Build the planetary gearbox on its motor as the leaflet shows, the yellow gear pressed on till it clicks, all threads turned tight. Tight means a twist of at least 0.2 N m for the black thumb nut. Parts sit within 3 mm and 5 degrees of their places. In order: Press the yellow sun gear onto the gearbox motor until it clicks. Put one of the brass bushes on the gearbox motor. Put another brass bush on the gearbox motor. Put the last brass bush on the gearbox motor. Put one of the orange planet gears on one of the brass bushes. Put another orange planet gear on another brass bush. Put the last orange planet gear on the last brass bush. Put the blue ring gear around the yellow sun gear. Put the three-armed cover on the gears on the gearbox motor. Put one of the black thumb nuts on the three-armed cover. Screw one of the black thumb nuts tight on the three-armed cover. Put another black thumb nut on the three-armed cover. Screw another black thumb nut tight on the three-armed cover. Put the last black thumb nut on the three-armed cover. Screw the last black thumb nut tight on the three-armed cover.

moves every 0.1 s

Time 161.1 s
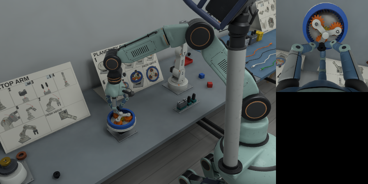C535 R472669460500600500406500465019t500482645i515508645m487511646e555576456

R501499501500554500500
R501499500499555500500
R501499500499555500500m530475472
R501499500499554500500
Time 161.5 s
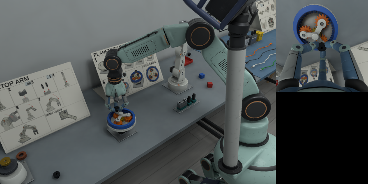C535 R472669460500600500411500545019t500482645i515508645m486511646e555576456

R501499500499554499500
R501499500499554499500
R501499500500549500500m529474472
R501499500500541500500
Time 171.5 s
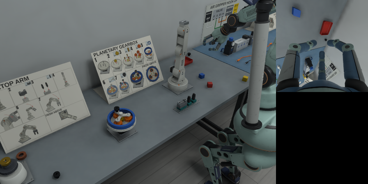C535 R608645589469579553466439572034t500475647i522513647m478512647e665553486

R498504565507491488500
R495506564505490488500
R493507564505489488500
R492508563505489489500
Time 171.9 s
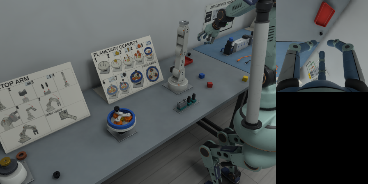C535 R606648617475580554445442561034t500475647i522513647m478512647e651553509

R491508562503490489500
R489509562498489488500
R488514560489488486500
R488520558482488484500
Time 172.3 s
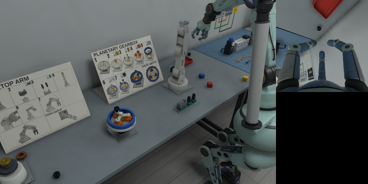C535 R602654643483590541426461554034t500475647i522513647m478512647e640561536

R491529550480488485500
R493536540480488488500
R494541530481489490500
R495543521483489491500
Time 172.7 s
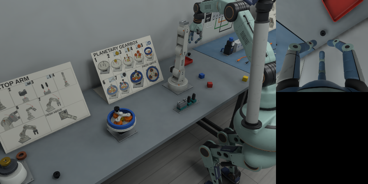C535 R600670657496599510412492547034t500475647i522513647m478512647e631588567

R496539512487491494500
R497532506493493497500
R499524502
R499516500500498500500
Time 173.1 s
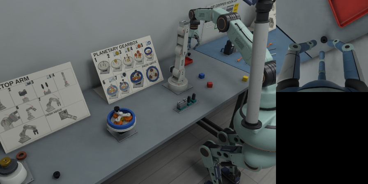C535 R599683659500600500408501540034t500475647i522513647m478512647e628606578

R499510500
R500508501
R500505501
R500502500
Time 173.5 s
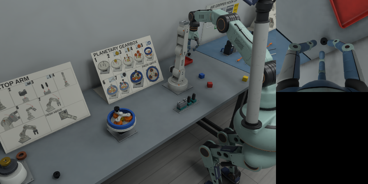C535 R599686659500600500408500539034t500475647i522513647m478512647e627608579

hold
hold
R500500500
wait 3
R497511501
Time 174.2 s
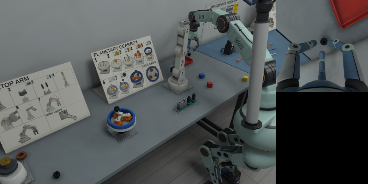C535 R599687659500600500408500539034t500475647i522513647m478512647e627607579

R495521501
R496520501
R499513500
R500508500
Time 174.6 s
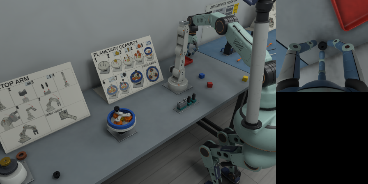C535 R598694660500600500408501539034t500475647i522513647m478512647e626611580

R500504500
hold
hold
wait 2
Rt500505500i495497500m505497500
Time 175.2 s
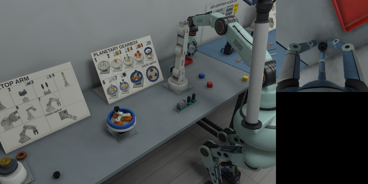C535 R598695660500600500408500539034t500475647i522513647m478512647e626611580

hold
Rt500505500m505497500
Rt500505500i495497500m506497500
Rt500505500i495497500m506497500
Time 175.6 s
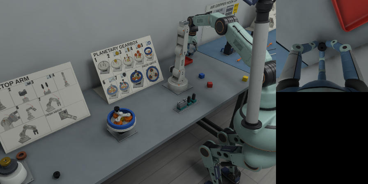C535 R598695660500600500408500539023t500481647i517510647m483510648e626611580

Rt500501500i498499499m503499499
Rt500503498i494496497m506496496
R500501500t500507496i490494494m511494493
Rt500509495i488493493m512493493
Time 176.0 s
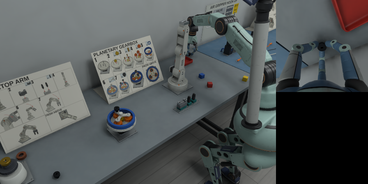C535 R598695660500600500408500539021t500481646i516509647m485509647e626611580

Rt500509496i488494494
hold
hold
R500488500
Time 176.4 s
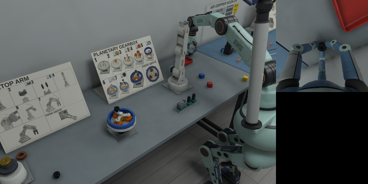C535 R598694660500600500408501539020t500482646i516509646m485509647e626611580

R500473500501499501500
R501456498504491502500
R502445495509483502500
R503443489516479503500
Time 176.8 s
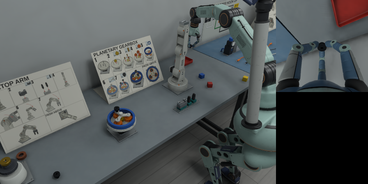C535 R598674659496599510403494522020t500482646i516509646m485509647e628599574

R505445483522476504500
R508451473526475503500
R511455462529475501500
R513461450529475498500
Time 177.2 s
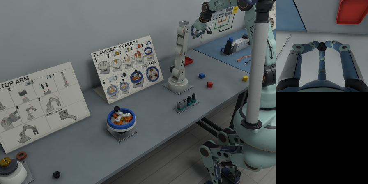C535 R601653646482588545402490481020t500482646i516509646m485509647e637568546

R513471444527476495500
R513479442520477492500
R513484441512477488500
R511486441508477486500m510493495
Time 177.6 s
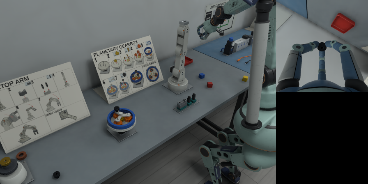C535 R606643621474576560416513447020t500482646i516509646m485509647e648554515

R509487439507477485500
R507489439508478486500
R506491437509477487500
R503494438502477486500
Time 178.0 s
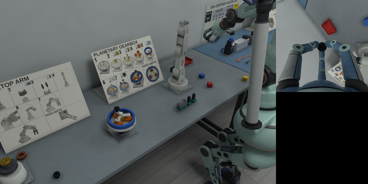C535 R609638594468573560443536426020t500482646i516509646m484508647e661552489

R499496438494476482500
R496498439487474480500
R493500440483473479500
R490501444484474481500
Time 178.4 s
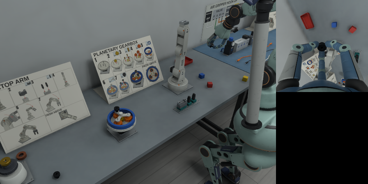C535 R607637567474590535485532406020t500482646i516509646m484508647e674555479

R488501453488478486500
R489501466492484491500
R491502478495489494500
R495501489497494497500
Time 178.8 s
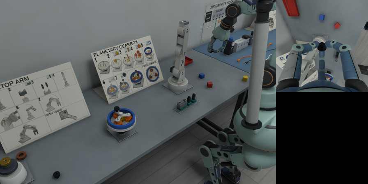C535 R603638554479595522510524403020t500482646i516509646m484508647e681555485

R498500496
hold
R500500500499500500500
hold
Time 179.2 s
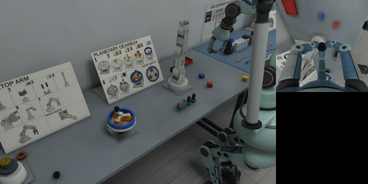C535 R603638553479596520511523403020t500482646i516509646m484508647e681555486

hold
B500501500
B499503500
B499506500
B499510500
